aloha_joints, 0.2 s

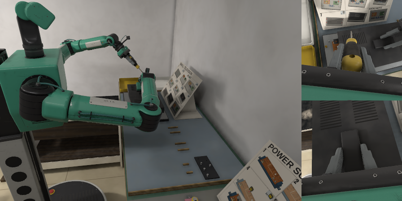R joints 77 13 -82 89 -97 49 -8, 604 174 147, 12 70 -71, 99 -17 0, 38. L joints 86 80 -71 118 -91 59 9, 588 360 299, 62 -35 -70, -51 -86 -1, 33. Torso joints 651. Base. Camera 231 -962 684, 31 84 -45, 94 -34 3
[1.495, 1.389, -1.238, 2.053, -1.595, 1.021, 0.160, 0.30, 1.340, 0.232, -1.435, 1.547, -1.698, 0.861, -0.144, 0.34, 0.651, 0.000, 0.000, 0.000]

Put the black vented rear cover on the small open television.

[1.496, 1.388, -1.237, 2.055, -1.596, 1.021, 0.162, 0.00, 1.329, 0.113, -1.441, 1.406, -1.707, 0.839, -0.172, 0.25, 0.651, 0.000, 0.000, 0.000]
